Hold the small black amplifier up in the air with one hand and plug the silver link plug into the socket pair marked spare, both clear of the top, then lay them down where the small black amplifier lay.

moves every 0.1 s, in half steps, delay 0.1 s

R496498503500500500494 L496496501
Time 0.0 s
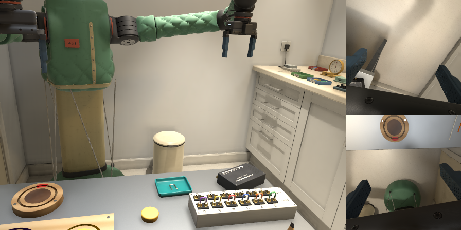C520 R414532397500600500408500460110e302513446 L565530513500600500592500540110e571494639

R515506504e524492497 L495504482501490504500
R545520506500500500486e544474494 L494518454503476510497
R570532506500502500500e562478493 L494532428504464514500
R584540506500502500491e579498491 L494538412504456516500e498494399
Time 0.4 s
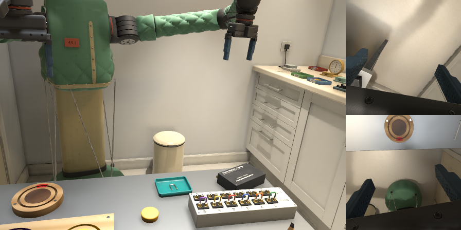C520 R420535398500600500408500460096e305510446 L564533506495600501586504551107e571493633

R590546507500502500500 L493542406505452520500e495494394
R592540509500502498492 L490536402505452520497e491492394
R589546514500502498500 L488540405505450518500e489508393
R589542512498502498492 L489536407505452518500e485510397
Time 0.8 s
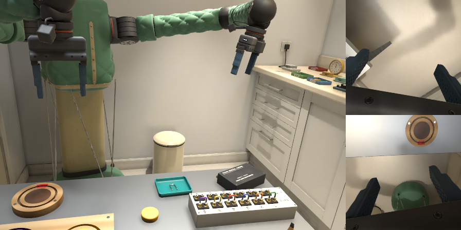C520 R441546399499600501408500462079e322511444 L563543485480598502561511578104e570491614

R591540511498502498500 L490536404503452518500e483514395
R589540512500502498492 L492538404503452518497e480520400
R592544511500502500500 L492540400505450520500
R592546509498502500492 L494540400505450518500
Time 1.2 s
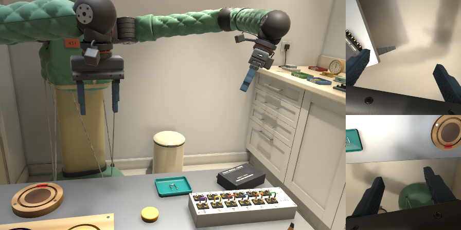C520 R464557401499600501407500463063e346516445 L562554460465593495522513597101e566495590

R590542509498502498500 L492538402503452518500
R591542511500502498491 L492538402503450518497e467538396
R588540510500502498500 L494536404505452518500e459534399
R589540512498502498493 L492534402505452518500
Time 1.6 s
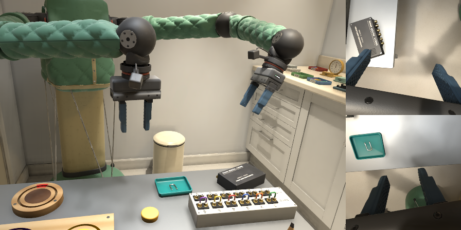C520 R482566402499600501406500465046e361518449 L561562441457589486488510599098e562499577

R589544512498502498500 L492538402505450518500
R590546509498502498497 L496542402503450518500
R572552508 L497548420502460514500
R546560508 L496558446501472510497e453554424
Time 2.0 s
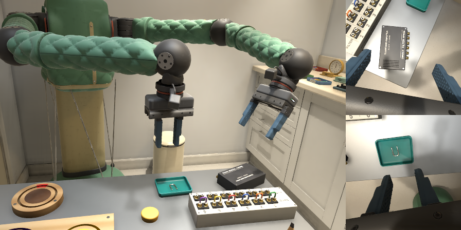C520 R502577404500600500406500466036e383522457 L560572419452583473453502588098e554507560

R519560503 L496560472501484504497
R502552502 L497552492
R496534503500502500500 L496534503
hold
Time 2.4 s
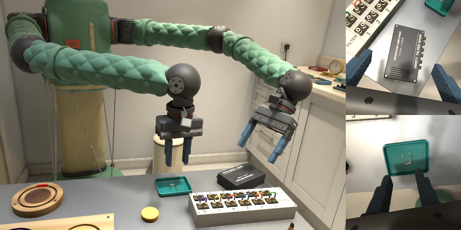C520 R507590404500600500406500466036e391528461 L560585414452582469445499583095e550515552

hold
L498496502
R496496501500500498497 L498496500500500500497
R494508501 L492506501
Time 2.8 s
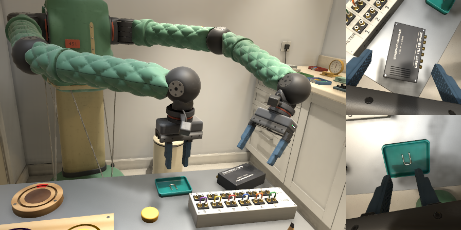C520 R507591405500600500406500467036e392529462 L560586414452582469445500583095e550516553

R488526502500500500500 L486520502
R486536502 L484530502
R486538500500500500497 L486530502
R490534501 L488526504
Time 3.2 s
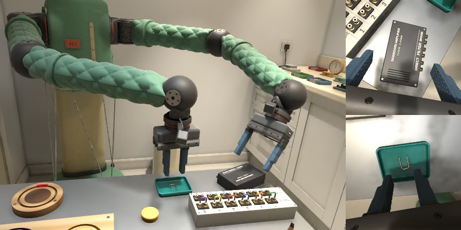C520 R505597404500600500406500467030e390532461 L558591414452582469445500584092e550518552

R494524503 L494520503
R496512503 L498508502498500500497
L496500503
L496496503
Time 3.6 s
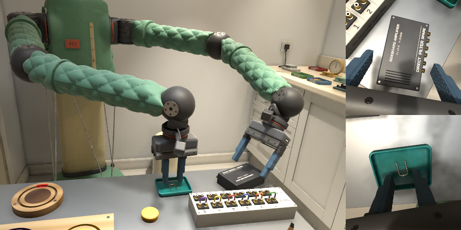C520 R505603404500600500406500467030e390535461 L558595414452582468445500584089e550521552

hold
hold
R496496503
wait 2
R496502503 L498502502500500498497e475514469
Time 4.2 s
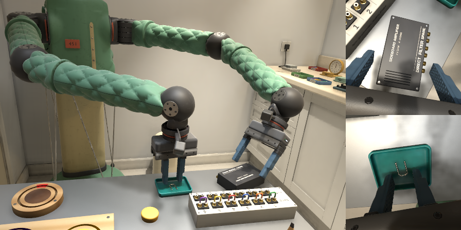C520 R504602404500600500406500467030e390535461 L557595414452582468445500584089e550521553

R496508503 L498510502502498498495
R496512503500498500500 L496510501
R496512501 L496512503
R498504500 L498504502
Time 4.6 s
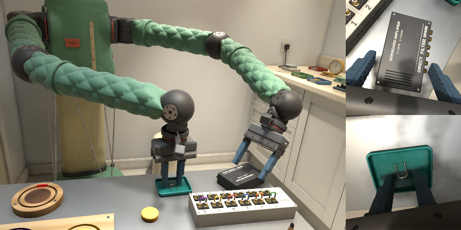C520 R504605404500600500406500466030e390536462 L557598414453582468444500583084e549521552

R496498503
L496494503
R496496503500498498470 L496494503500500500460
L496496503500500500460
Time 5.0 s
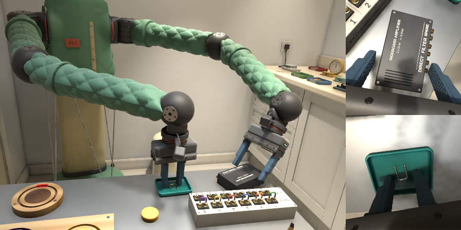C520 R504606404500600500406500466030e390536462 L557599414453582468444500583084e549522552

R496496503500500500500 L496496503500500498460
L498496502500500498460
L498496502500500500490
L498496502500500500490
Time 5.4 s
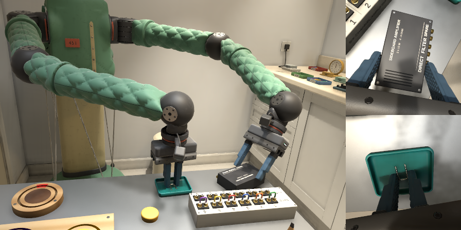C520 R504606404500600500406500465016e390536462 L557599414452582468444500583070e549522552

L498496502500500498490
hold
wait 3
R496470503 L496476503
R499444504 L496456503
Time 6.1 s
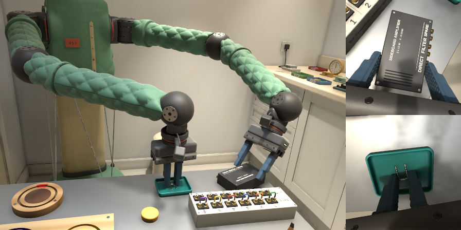C520 R504605404500600500406500465016e390536462 L557599414453582468444500583070e549522552

R503428518497498496500 L490438501498502498500
R509430537497496494500 L482432503497504496500
R519448560497492490500 L466434505497506492500
R527470577496488486500 L454446506496508486500e493468493
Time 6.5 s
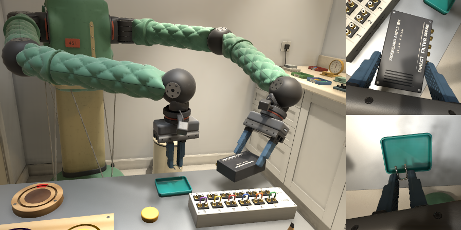C520 R506591410503600498407502463016e386530459 L555587414455583468446503584070e551516554

R532478584496488484500 L448452505496508484500e492466489
R532480580496490484500 L448454503496508484500e490472489
R534480558496490488500 L456464504496508488500
R534482529497492490500 L470472504497506492500
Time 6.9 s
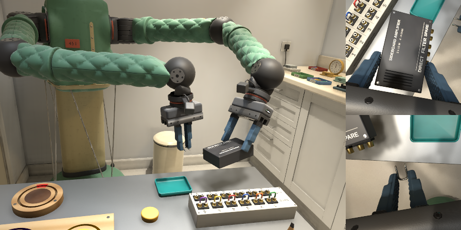C520 R514587427514599495411510455016e381531456 L544578415463587468452511587070e553505558

R528484498499496494500 L486484504
R517490479 L492490503
R505494481 L496494503500500500500
hold
